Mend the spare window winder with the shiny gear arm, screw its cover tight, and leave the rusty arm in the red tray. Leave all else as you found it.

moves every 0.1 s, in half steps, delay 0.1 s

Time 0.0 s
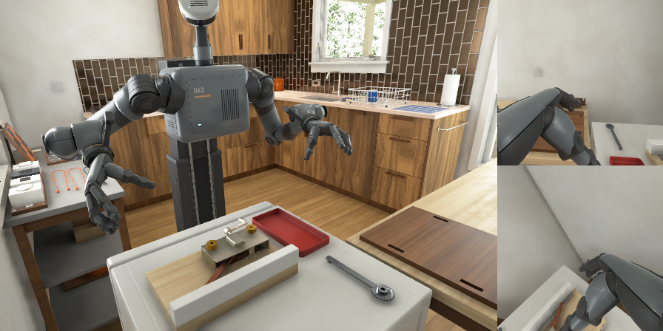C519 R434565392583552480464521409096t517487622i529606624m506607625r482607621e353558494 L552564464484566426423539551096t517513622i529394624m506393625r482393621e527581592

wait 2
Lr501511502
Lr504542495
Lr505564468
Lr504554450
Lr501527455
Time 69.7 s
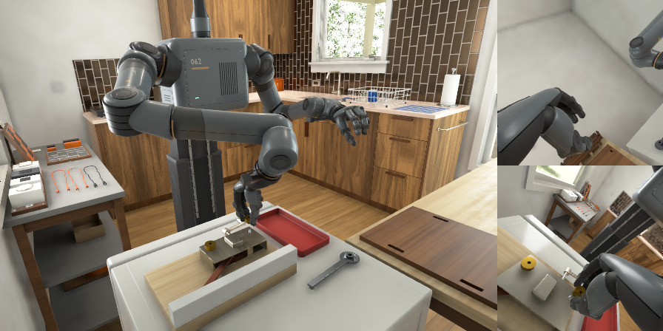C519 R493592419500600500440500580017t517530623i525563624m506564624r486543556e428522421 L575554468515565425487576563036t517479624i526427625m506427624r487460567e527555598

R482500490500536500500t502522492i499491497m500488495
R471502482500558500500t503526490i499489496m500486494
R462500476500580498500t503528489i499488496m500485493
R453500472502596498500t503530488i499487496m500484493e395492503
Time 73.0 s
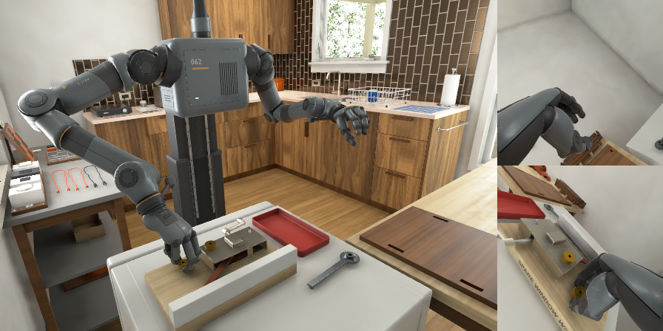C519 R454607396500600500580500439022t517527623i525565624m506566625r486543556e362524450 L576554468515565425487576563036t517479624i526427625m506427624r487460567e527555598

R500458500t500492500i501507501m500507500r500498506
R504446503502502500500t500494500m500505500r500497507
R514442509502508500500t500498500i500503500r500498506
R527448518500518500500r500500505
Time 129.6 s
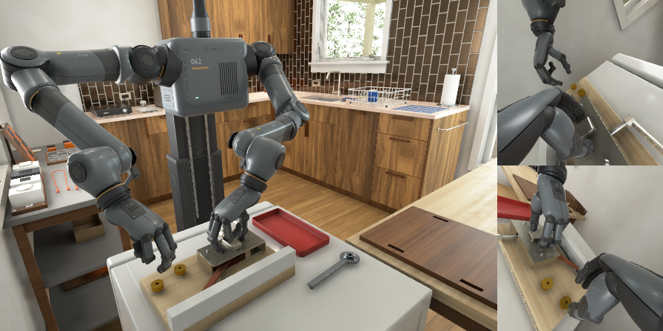C519 R444593381500600500588500453036t517520624i526573624m506573625r487540567e365498440 L482598404500600500581500559041t517482623i526424625m506425624r487460567e533543500

Lt500497500i499506500m500505500
Lt500497500
Lt500496500i499506500m500505500
Li499506499m500505500
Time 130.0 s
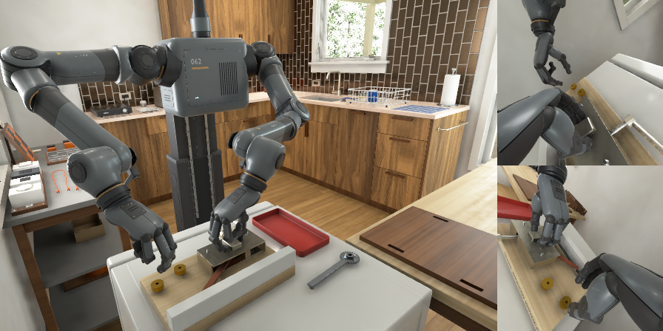C519 R444593381500600500588500453036t517520624i526573624m506573625r487540567e365498440 L482598404500600500581500559034t517479623i526428625m506430624r487460567e533543500

Lt500501500i499506499
Li499506500m500505500
Lt500499500i500499500m500501500
Lt501489498i500503499m500504498r500500499
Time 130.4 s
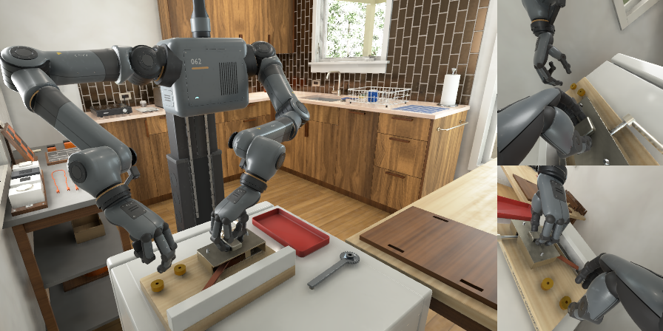C519 R444593381500600500588500453036t517520624i526573624m506573625r487540567e365498440 L482598404500600500581500559028t517479623i525435625m506435625r487460567e533543500

Lt502479495i499507497m500508496r500500497
Lt502474493i499512497m500512495
L500500500i499512496r500500497
L500496500t502476493i499513496m500513495r500500497
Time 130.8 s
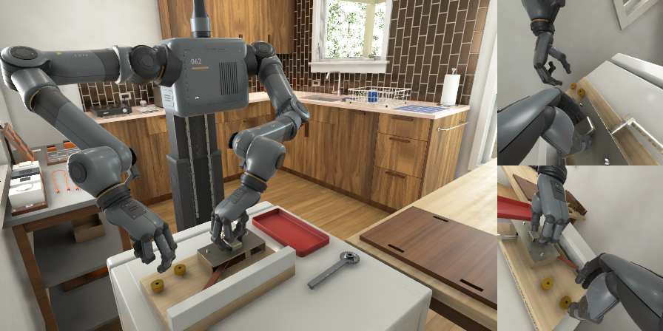C519 R444593381500600500588500453036t517520624i526573624m506573625r487540567e365498440 L483598404500600500581500559025t517476623i525435624m506435624r487460564e533543500

L500486500r500500497
L500474500r500500497
L500462500
L500454500r500500497
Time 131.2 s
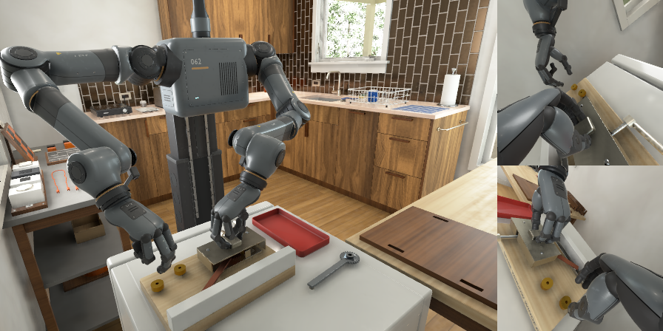C519 R444594381500600501588500453036t517520624i526573624m506573625r487540567e365498440 L483595404500600500581500559024t517476623i525435624m506435624r487460561e533543500

L500456500
L500464500
L500476500r500499499
R500500502 L500488500
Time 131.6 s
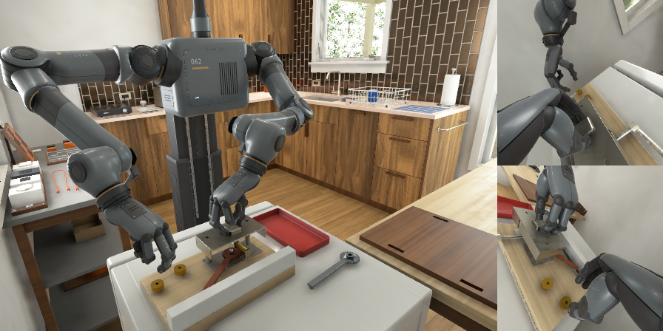C519 R444593381500600500588500453036t517520624i526573624m506573625r487540567e365498440 L483586404500600500581500559024t517476623i525435624m506435624r487460558e536541499

hold
Lr500499499
hold
Rt500505500i500496500m500495500 L503498505
L512494511
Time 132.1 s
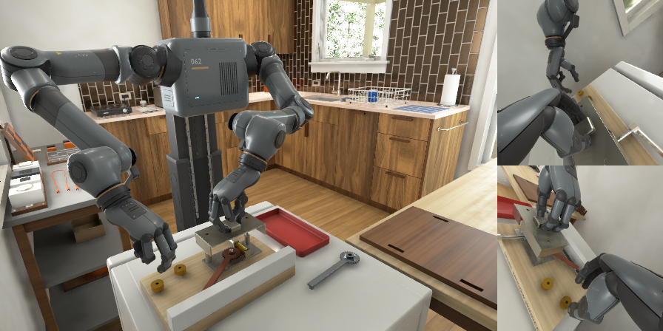C519 R444594381500600500588500453036t517520624i526573624m506573625r487540567e364498440 L483585404500600500581500559024t517476623i525435624m506435624r487458557e536541499

Rt500505500i500496500m500495500 L526490520500498500500e531500517
Rt501505499m500498499 L541484531500498502500e547500530
R505498503t502520494i499491498m500491496r500501498 L556480542495494503500e557512551
R511498504t500504499i500499500m500498499r500501500 L571476552491490506500
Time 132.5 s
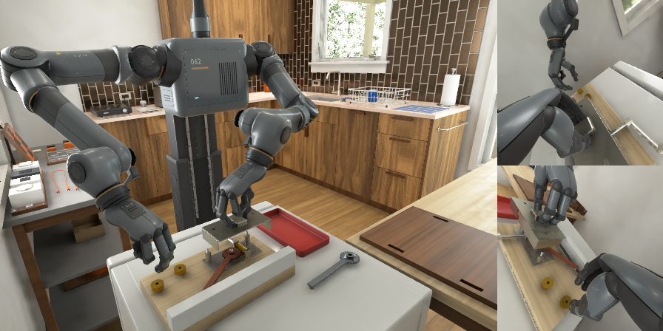C519 R444594381500600500588500452024t517527623i525568624m506567624r487540567e364498440 L489583409499600499580501560024t517476623i525435624m506435624r487458557e545542506

R523498509500498500500t501515496i499493498m500492498r500500498 L581474560488486510500
R536498514500496500500t499490503i500503501m500504502r500500501 L587474563485482511500
R547500518500494500500m500504502 L589476564481480510500
R555500520500494500500 L589476564481478510500
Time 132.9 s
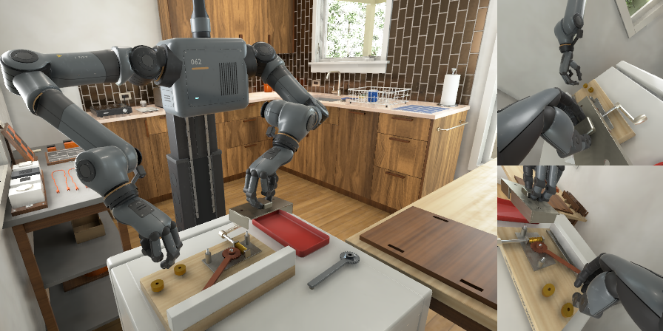C519 R449593382500600501589500454008t518538621i525563623m506562622r487540565e365500439 L505578419494599490573511567024t517476623i525435624m506435624r487458557e555547522

R561500521500494500500 L589476564481478512500
R563500521500492500500 L589474564481478512500
R563500523500492500500 L589476564481478512500
R561500523500494500500 L589476564481480512500
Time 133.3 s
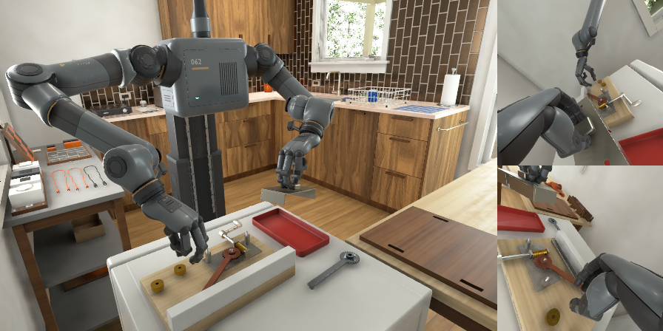C519 R463594387500600501591501459023t517527624i525566624m506567625r487541566e370510436 L526572434488595471557530576024t517476623i525435624m506435624r487458557e562549555

R555504520500494500500 L587478563481480512500
R550510517498494500500 L587476563481478512500e485484601
R536516514 L587476563481478512500e478484594
R523522509500498498500 L587476563481478510500
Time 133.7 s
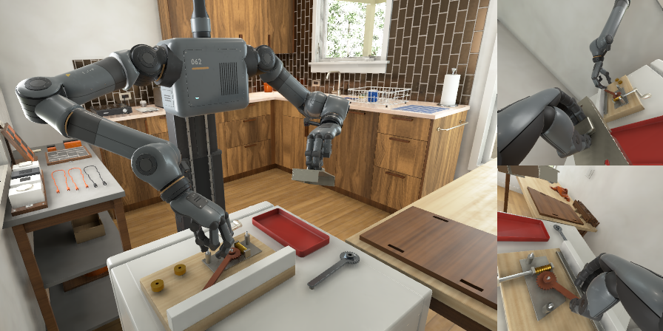C519 R474595391499600501593501463023t517527624i525566624m506567625r487541567e375516434 L543567446485589457544545578024t517476623i525435624m506435624r487458557e561546572

R511522504 L587478563481478510500
R504516501 L587478563481478512500
R500512500 L582480558483480513500t503475493m500512496r500499500
L571482552483482511500
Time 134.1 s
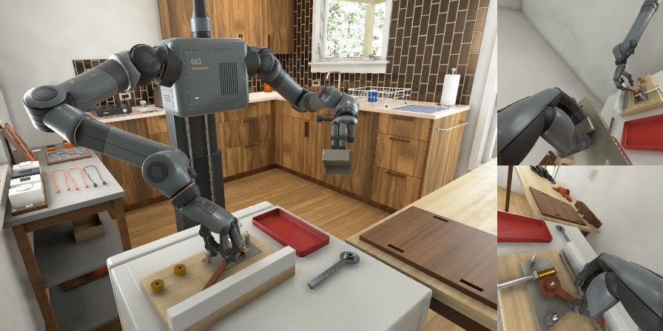C519 R477599392500600501593500464023t517527624i525566624m506567625r487541567e377521434 L562562459486581442526559576024t517476623i525435624m506435624r487458557e554543590

L555486540488486508500
L537490526493490505500
L522494513495494503500
L509498506
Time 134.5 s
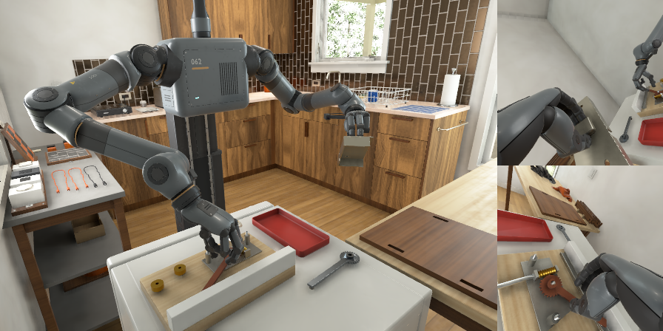C519 R477600392500600501593500464023t517527624i525566624m506567625r487541567e377521434 L575558467488574434514567572024t517476623i525435624m506435625r486457557e547545595

L502498500500500500500
L498498500
hold
R498502502
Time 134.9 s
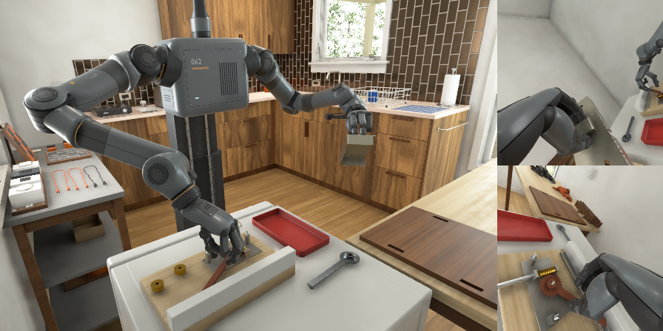C519 R477600392500600501593500464023t517527624i525566624m506567625r487541567e377521434 L576558468488573433513568572024t517476623i525435624m506435625r486457557e546545595

R496510501500498500500
R496518501
R498526502
R498526502
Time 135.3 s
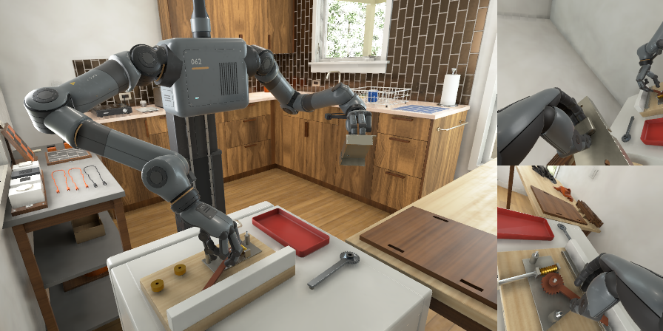C519 R477602392500600501594500465023t517527624i525566624m506567625r487541567e377522434 L576558468488573433513568572024t517476623i525435624m506435625r486457557e546545596

R500522502
R500514500
hold
hold
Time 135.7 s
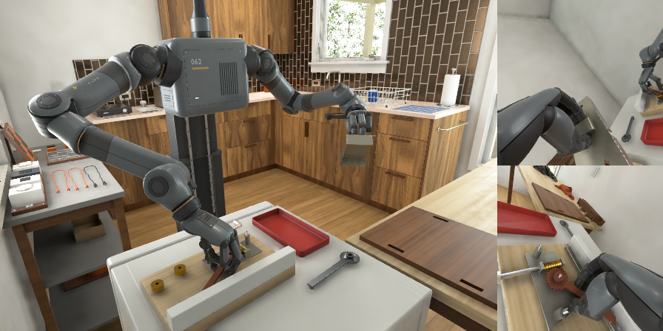C519 R477607392500600501594500465023t517527624i525566624m506567625r487541567e378525434 L576558468488573433513568572024t517476623i525435624m506435625r486457557e546545596

hold
Rt500506500i500496500m500495500
hold
Rm500495500
Rt500505500i500496500m500495500
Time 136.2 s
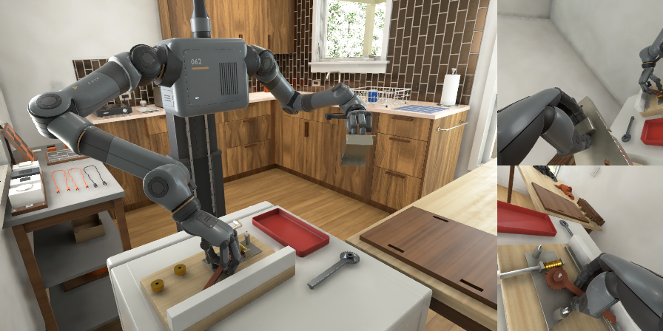C519 R477607392500600501594500465015t517532624i525563624m506563625r487541567e378525434 L576558468488573433513568572024t517476623i525435624m506435625r486457557e546545596

Rt500504500i500496500m500495500
Rt500504500i500496500m500499500 Lt503475492i499511497m500512495
Rt500504499i500499500m500498499
Rt501511496i500496498m500494497r500500498
Rt502518493i499493497m500490495r500500497
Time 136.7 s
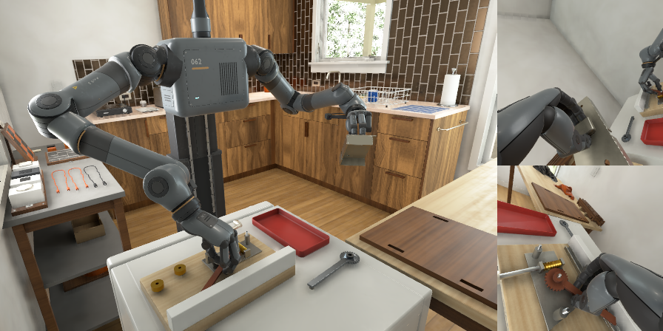C519 R477606392500600501594500465011t517533624i525561625m506561625r487541567e378524434 L576558468488573433513568572024t517476623i525435624m506435625r486457557e546545596

Rt502519493i499491497
R500498502m500489495r500500497
R500494502i499491497r500500497
R500486500
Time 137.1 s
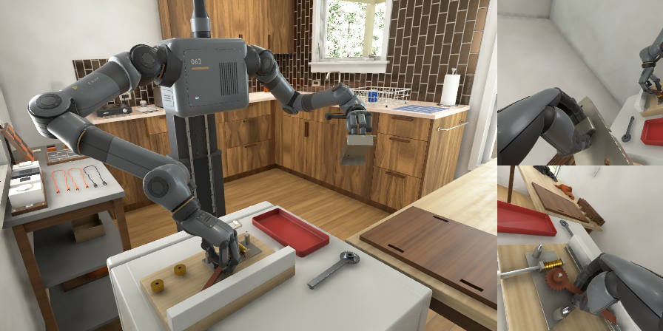C519 R477606392500600501594500465009t516535623i525561624m506560625r487541562e378524434 L576558468488573433513568572024t517476623i525435624m506435625r486457557e546545596

R500474500m500490496r500500497
R501462504500498500500
R505454507
R515452517500492500500t503518493r500501497
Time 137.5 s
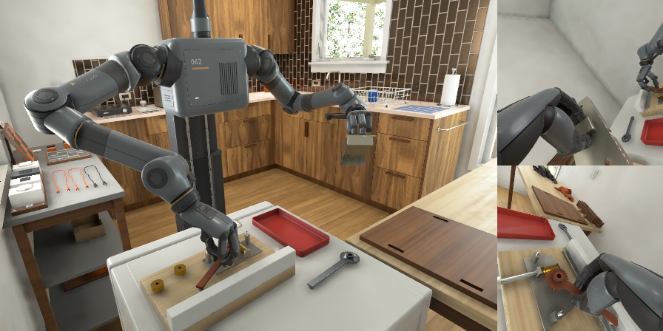C519 R477599393500600501594500465009t516535623i525560624m506560625r487541560e377520434 L576558468488573433513568572024t517476623i525435624m506435625r486457557e546545596

R528458534500484500500
R540468551500474502500
R553482568500466502500
R563492579500462500500r500501499
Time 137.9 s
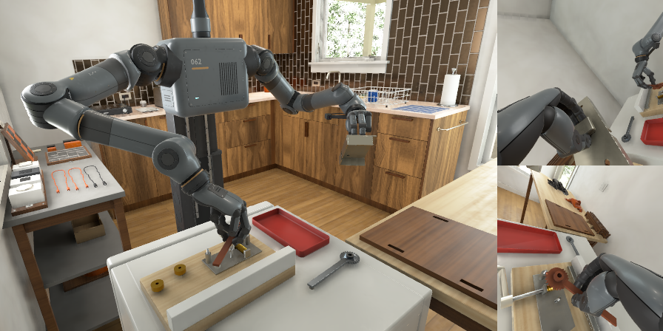C519 R484593401499600501598501480008t517535623i525561624m506560625r487542557e378518432 L576558468488573433513568572024t517476623i525435624m506435625r486457557e546545595

R566496583500458500500
R568498584500458500500e554518479
R568500586500458500500e560516478
R568500586500458500500
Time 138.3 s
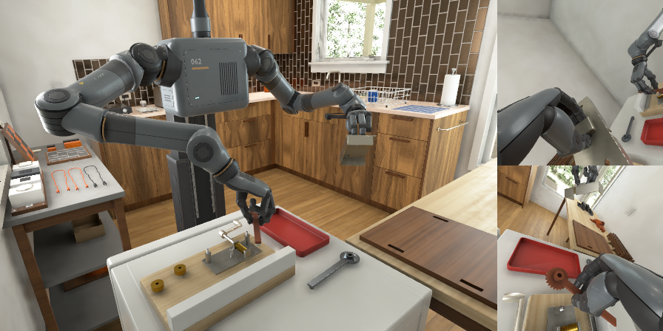C519 R499592419499600500599501511008t517535623i525561624m506560625r486543556e387522428 L576558468488573433513568572024t517476623i525435624m506435625r486457557e546545596

R566500583500458498500
R559508572500462498500
R550518562500466500500
R538528545500474500500
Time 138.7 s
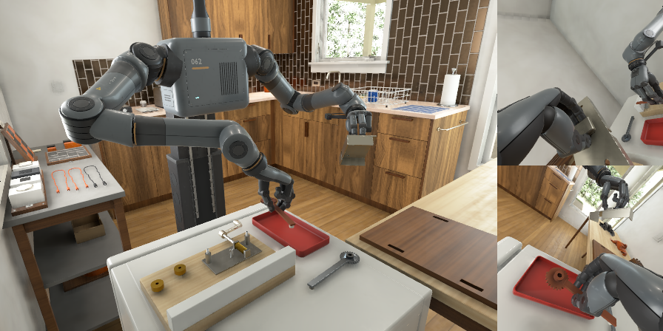C519 R512594435500600500592500540008t517535623i525561624m506560625r486543556e402526424 L576558468488573433513568572024t517476623i525435624m506435625r486457557e546545596

R524538530500480500500
R514544519500484500500
R507542514500486500500
R504534509500490500500
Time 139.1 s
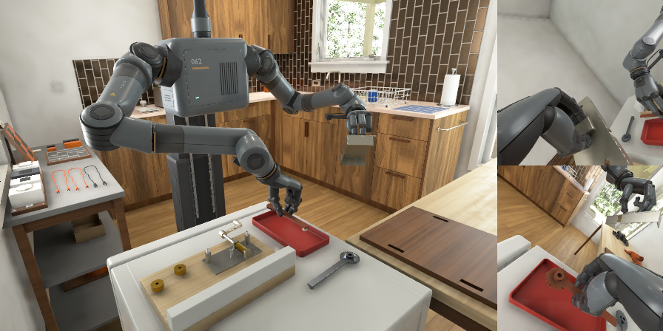C519 R518603442499600500584500555008t517535623i525561624m506560625r486543556e413532425 L576558468488573433513568572024t517476623i525435624m506435625r486457557e546545596

R505522505500494498500
R504512503500496498500
hold
hold
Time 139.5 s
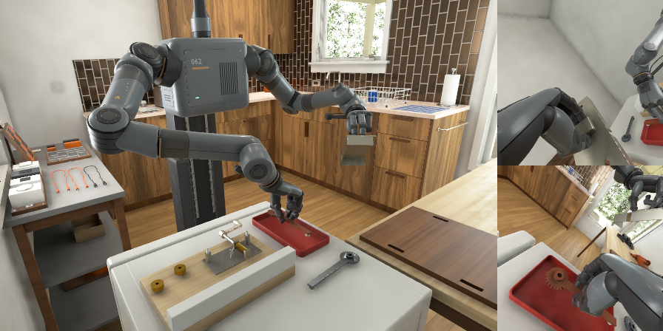C519 R518607443500600501582500558008t517535623i525561624m506560625r486543556e415533426 L576558468488573433513568572024t517476623i525435624m506435625r486457557e546545596

hold
R498508502
R496518501
R495528503500502500500
R495530503
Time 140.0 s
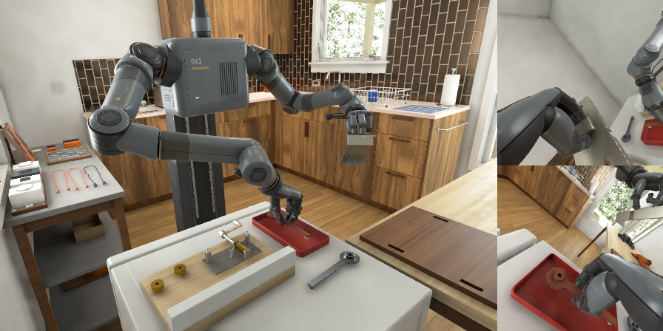C519 R518609443500600501582499557008t517535623i525561624m506560625r486543556e414534426 L576558468488573433513568572024t517476623i525435624m506435625r486457557e546545596

R498524502
R500512502
hold
R498500500
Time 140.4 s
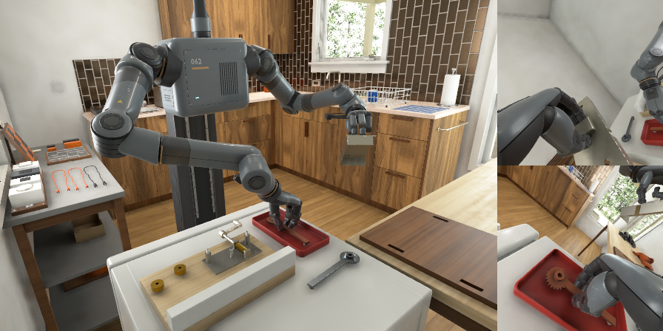C519 R518614443500600501582499557008t517535623i525561624m506560625r486543556e415536428 L576558468488573433513568572024t517476623i525435624m506435625r486457557e546545596

hold
hold
R500500500500498500500t502513496i499493498m500493497
Rt500505499i500498499m500497499
R500500500500496500500t500499500i500501500m500501500
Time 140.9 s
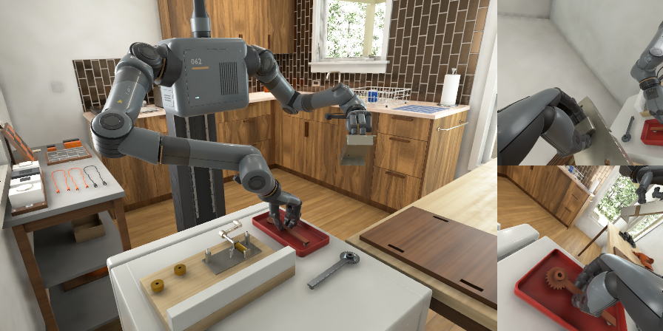C519 R518614443500600501582499558009t517535623i525561624m506560625r486543556e415536427 L576558468488573433513568572024t517476623i525435624m506435625r486457557e546545596

R500498500t500499500m500502500
R500488500500504500500t500499500i500502500m500502500
R500476500500514500500t500498500i500502500m500503500
R501462496500526500500t500494500i501506500m500506500r500499502
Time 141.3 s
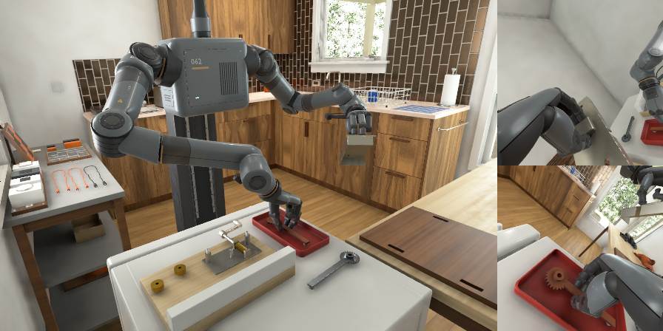C519 R518613443500600501582499558013t517533624i525562624m506562625r486543556e415536427 L576558468488573433513568572024t517476623i525435624m506435625r486457557e546545596

R504452491500538500500t500491500i501507500m500508500r500499505
R516452475500550500500r500498507
R527460457502560500500r500498506
R540474435502566500500r500499505
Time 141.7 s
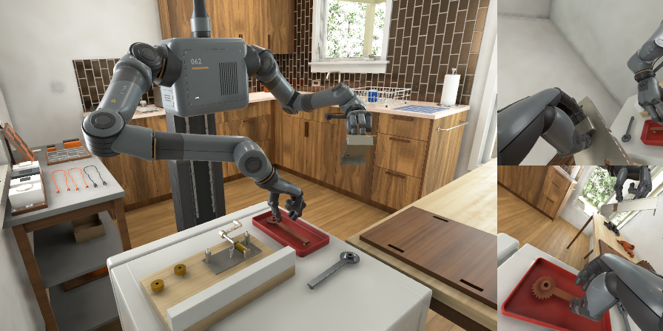C519 R519604440500600500594500533027t517525624i526569624m506569625r487541561e410536428 L576558468488573433513568572024t517476623i525435624m506435625r486457557e546545595

R547490420502568500500r500500504
R553496413500568500500
R555500411500568500500e557528522
R553502411500568498500e567522520
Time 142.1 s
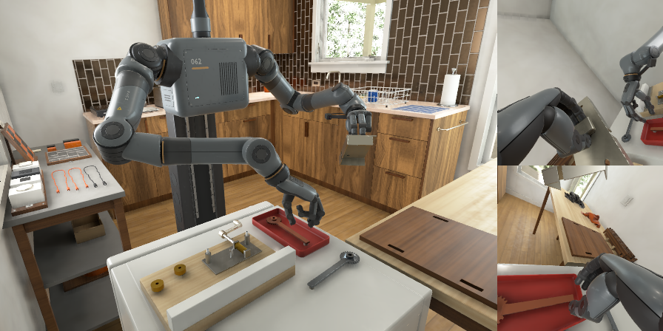C519 R530600422499600501597501478030t517524623i526570624m506570625r487540566e419544433 L576558468488573433513568572024t517476623i525435624m506435625r486457557e546545596

R551504415500566498500e575516522
R546512426498560500500e577512524
R539520439498552500500
R527528457498540500500
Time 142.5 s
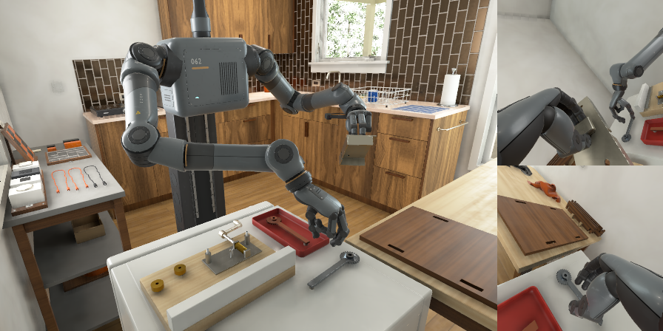C519 R540601406500600501580501440030t517524623i526570624m506570625r487540567e431546436 L576558468488573433513568572024t517476623i525435624m506435625r486457557e546545596

R516528473500528500500
R507524485500518500500
R504516493498510500500
R502508498498504500500
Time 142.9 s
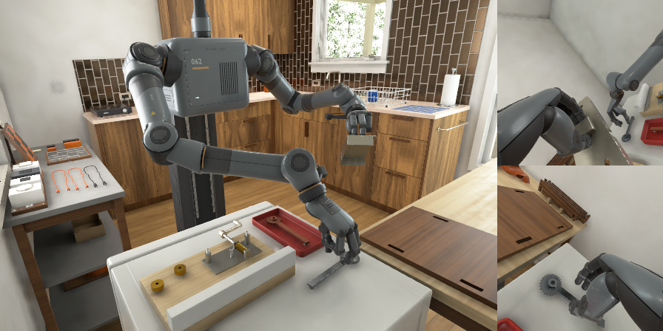C519 R544607399500600501564501423030t517524623i526570624m506570625r487540567e441547440 L576558468488573433513568572024t517476623i525435624m506435625r486457557e546545596

hold
R500500500
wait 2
R500506500500496500500
R502512500500492500500
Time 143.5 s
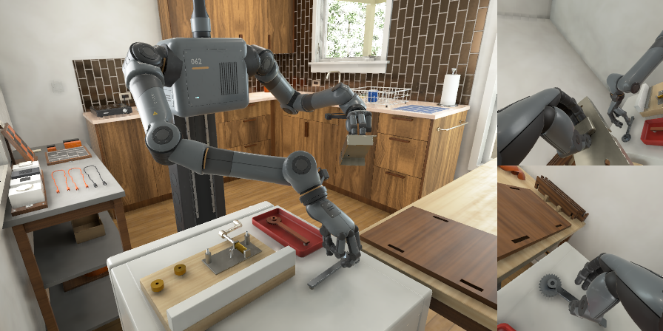C519 R544608399500600500563500422030t517524623i526570624m506570625r487540567e442547441 L576558468488573433513568572024t517476623i525435624m506435625r486457557e546545596

R504518499500490500500
R502522498500490500500
R500524500
R500524502
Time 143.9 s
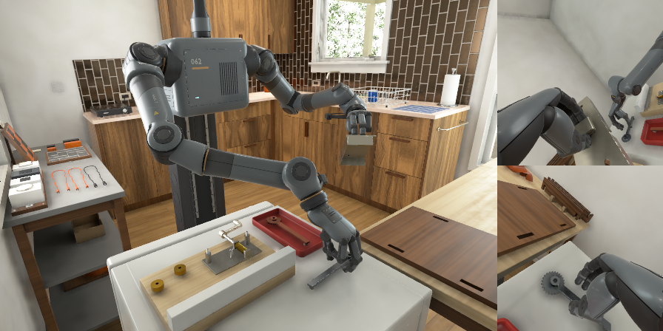C519 R545612398500600500568500426030t517524623i526570624m506570625r487540567e442547441 L576558468488573433513568572024t517476623i525435624m506435625r486457557e546545596

R500518502
R498512500
R500506500
hold
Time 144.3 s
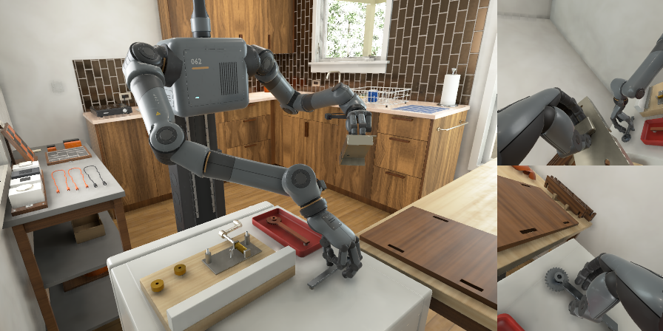C519 R545615399500600500568500427030t517524623i526570624m506570625r487540567e444548443 L576558468488573433513568572024t517476623i525435624m506435625r486457557e546545596

hold
R495502505500506500500t500502500i500498500m500497499
R492500509500512500500t500505500i500496500m500494499
R494498507500510500500m500495500
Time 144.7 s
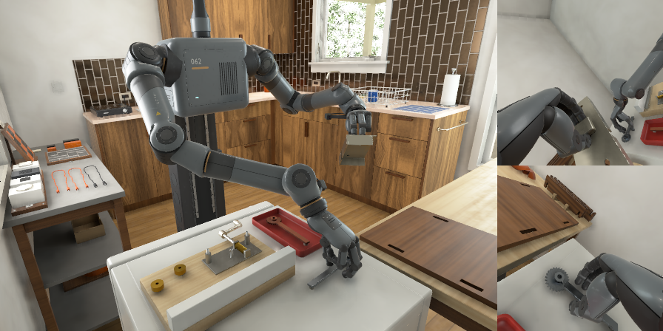C519 R544615399500600501566501425027t516525623i526569624m506569624r487540567e443548443 L576558468488573433513568572024t517476623i525435624m506435625r486457557e546545595

Rt500503500i500496500m500496500
R500498502500502500500t500503500i500496500m500496500
Rt500503500i500496500m500495500
R500500500t500503500i500496500
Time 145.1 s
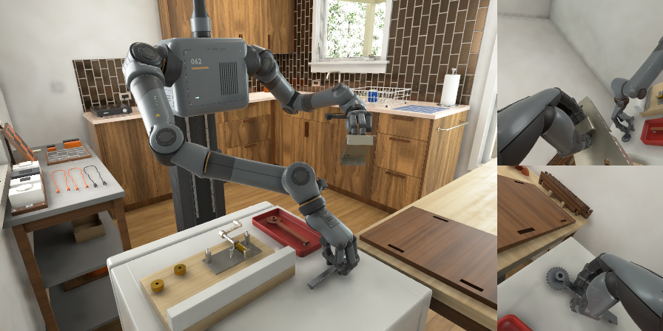C519 R544615400500600501563501423019t516529623i525565624m506564624r487540567e443549443 L576558468488573433513568572024t517476623i525435624m506435625r486457557e546545596

Rt500504500i500496500m500495500
Rt500504500i500496500m500495500
Rt500502500i500496500m500499500
Rt501503499i500499500m500498499
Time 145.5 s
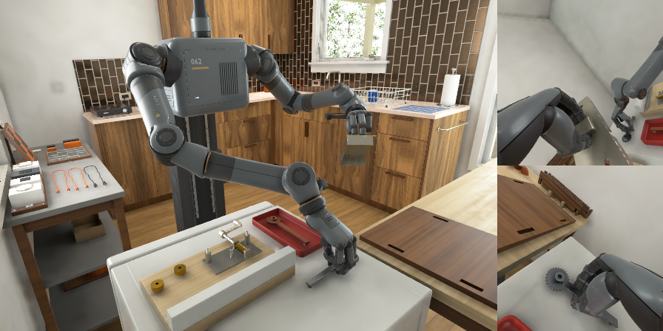C519 R544615400500600501563501423011t516532624i525560625m506559625r487540567e443549443 L576558468488573433513568572024t517476623i525435624m506435625r486457557e546545596

Rt501511497i500496499m500495498r500500498
R500498500t502518494i499493497m500492496r500500497
R500496500t502520493i499491496m500491495
R500492500i499490496m500490495r500500497
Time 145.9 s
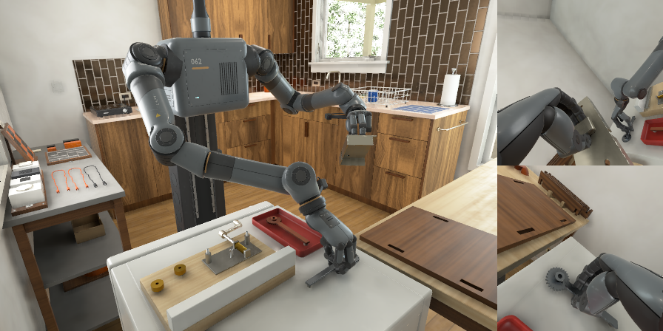C519 R544615400500600501563501423009t517534623i525560624m506559624r487540564e443549443 L576558468488573433513568572024t517476623i525435624m506435625r486457557e546545596

R500486500m500490496r500500497
R500474500500498500500
R498458500500496500500r500500497
R496440499500490500500e479484473
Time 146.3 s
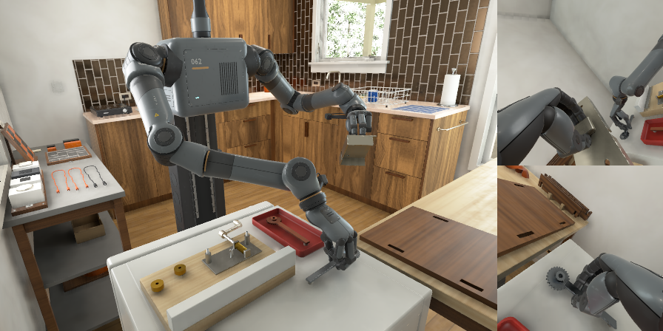C519 R544611400500600501564501423008t517534623i525559624m506558625r487540561e442548443 L576558468488573433513568572024t517476623i525435624m506435625r486457557e546545596

R492428500500484500500
R476428497498480500500i499491497r500501497
R456440495500478500500
R430460492500480500500
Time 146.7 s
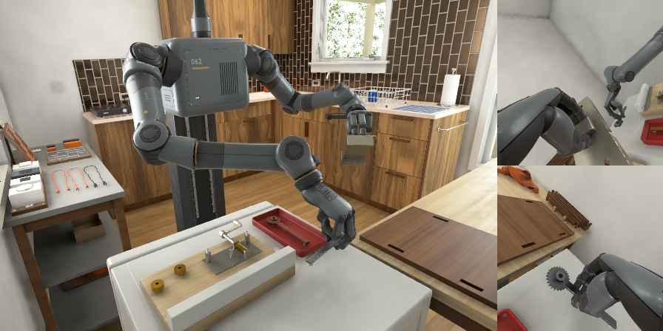C519 R539595399500600500574500433008t517534623i525560624m506558625r487541558e432545435 L576558468488573433513568572024t517476623i525435624m506435625r486457557e546545595

R411476487500480500500
R395490486500482502500r500501499
R387496484500484502500e389482491
R386500486500484500500e389472495
